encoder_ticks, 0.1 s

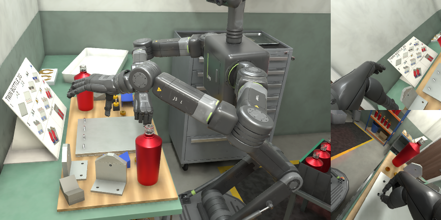R joints 82 30 -88 113 85 -54 -9, 359 33 73, -1 -1 -100, -1 100 -1, 0, tips 16 37 124, 17 56 126, 7 45 63, -10 43 56, -22 42 50. L joints 94 68 -71 101 91 -44 8, 569 272 308, 37 -28 -89, -80 40 -46, 96, tips 15 12 123, 21 -106 124, 4 -106 125, -13 -107 122, -28 -104 102. Torso joints 253. Base. Camera 545 1196 762, -19 -87 -46, -98 19 5
2985,2389,1048,3337,3012,1430,1943,0,16,37,124,17,56,126,7,45,63,-10,43,56,-22,42,50,3121,2826,1238,3199,3080,1546,2142,96,15,12,123,21,-106,124,4,-106,125,-13,-107,122,-28,-104,102,253,0,0,2048

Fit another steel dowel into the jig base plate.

2980,2380,1046,3334,2996,1436,1958,0,18,52,118,19,40,120,7,45,62,-10,44,56,-21,42,50,3121,2825,1238,3199,3080,1546,2142,96,15,12,123,21,-106,124,4,-106,125,-13,-107,122,-28,-104,102,253,0,0,2048
